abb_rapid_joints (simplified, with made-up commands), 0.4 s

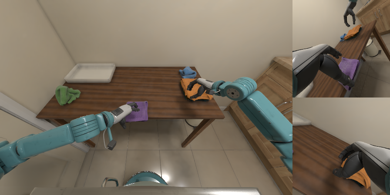R joints 30 49 -19 115 47 -63 39, 537 -254 952, 16 34 -93, 99 0 17, 41, tips 15 19 124, 21 75 125, 4 75 125. L joints 39 48 -61 139 14 -61 47, 398 77 915, 25 -20 -95, -77 56 -32, 94, tips 15 8 124, 21 -102 126, 4 -100 125. Torso joints 300. Base. Head 0 49. Camera 149 0 1353, 66 0 -75, 0 -100 0
T_ROB_R: MoveAbsJ [30.2,48.9,-19.3,114.8,46.7,-62.7,39.2], v10, fine, tool0;
T_ROB_R: g_MoveTo 41.5;
T_ROB_R: Set_thumb [14.9,18.5,124.1];
T_ROB_R: Set_index [21.0,74.7,125.0];
T_ROB_R: Set_middle [3.9,75.3,125.1];
T_ROB_L: MoveAbsJ [38.9,48.3,-61.3,139.5,14.3,-60.7,46.6], v10, fine, tool0;
T_ROB_L: g_MoveTo 93.8;
T_ROB_L: Set_thumb [14.8,7.8,124.3];
T_ROB_L: Set_index [21.0,-101.5,125.6];
T_ROB_L: Set_middle [4.4,-100.5,125.1];
Set_torso [300.2];
Set_base [0.0,0.0,0.0];
Set_head [0.0,48.7];

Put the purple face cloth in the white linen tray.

T_ROB_R: g_MoveTo 41.3;
T_ROB_R: Set_thumb [15.0,18.3,124.1];
T_ROB_R: Set_index [21.0,74.8,124.9];
T_ROB_R: Set_middle [3.9,74.8,125.0];
T_ROB_L: MoveAbsJ [24.4,44.8,-58.5,137.4,-11.0,-55.1,57.8], v150, fine, tool0;
T_ROB_L: g_MoveTo 93.6;
T_ROB_L: Set_thumb [14.9,7.4,124.3];
T_ROB_L: Set_index [21.0,-101.0,125.7];
T_ROB_L: Set_middle [4.4,-100.4,125.1];
Set_base [0.1,0.0,0.0];
Set_head [0.1,48.7];
